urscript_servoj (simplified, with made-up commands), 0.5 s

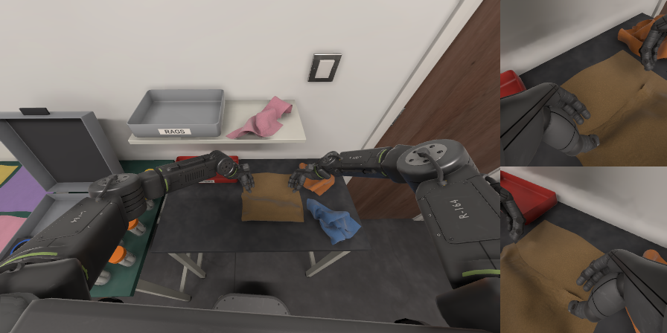R joints 82 25 -140 60 -11 27 159, 550 -147 58, -45 41 -79, 89 28 -36, 23, tips 13 22 105, 18 57 105, 3 57 106, -11 58 102, -23 59 92. L joints 56 24 -84 68 76 -43 43, 538 25 60, -42 -42 -81, -91 18 38, 24, tips 13 -21 105, 18 -57 105, 3 -58 105, -10 -58 102, -23 -60 92. Torso joints 843. Base. Camera 131 4 707, 63 4 -78, 6 -100 0
right: servoj([1.4249, 0.4403, -2.4373, 1.0454, -0.1886, 0.4757, 2.7769])
right: rq_move(182)
right: set_thumb([0.013, 0.022, 0.105])
right: set_index([0.018, 0.057, 0.105])
right: set_middle([0.003, 0.057, 0.106])
right: set_ring([-0.011, 0.058, 0.102])
right: set_little([-0.023, 0.059, 0.092])
left: servoj([0.9796, 0.4142, -1.4703, 1.1785, 1.3309, -0.7570, 0.7555])
left: rq_move(179)
left: set_thumb([0.013, -0.021, 0.105])
left: set_index([0.018, -0.057, 0.105])
left: set_middle([0.003, -0.058, 0.105])
left: set_ring([-0.010, -0.058, 0.102])
left: set_little([-0.023, -0.060, 0.092])
set_torso([0.843])
set_base([0.000, 0.000, 0.0000])

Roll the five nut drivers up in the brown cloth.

right: servoj([1.4803, 0.4946, -2.4692, 1.2943, -0.2257, 0.1631, 2.7488])
right: rq_move(130)
right: set_thumb([0.013, 0.015, 0.105])
right: set_index([0.018, 0.065, 0.105])
right: set_middle([0.003, 0.065, 0.106])
right: set_ring([-0.011, 0.064, 0.102])
right: set_little([-0.023, 0.066, 0.092])
left: servoj([0.9780, 0.4670, -1.5335, 1.4048, 0.9588, -0.7592, 1.1076])
left: rq_move(127)
left: set_thumb([0.013, -0.013, 0.105])
left: set_index([0.018, -0.066, 0.105])
left: set_middle([0.003, -0.064, 0.105])
left: set_ring([-0.011, -0.066, 0.102])
left: set_little([-0.023, -0.068, 0.092])
